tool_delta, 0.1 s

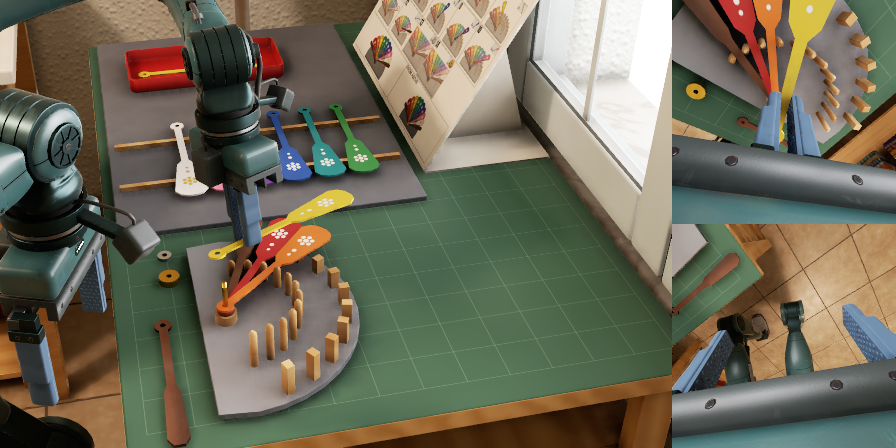R -228 611 684, 0 100 0, -15 0 -99, 110. L -98 696 969, 11 99 -12, 62 -16 -77, 9. Base. Camera 808, 0 58 82, 100 0 0

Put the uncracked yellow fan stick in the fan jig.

R500500500 L498503521499501496491 B500500500
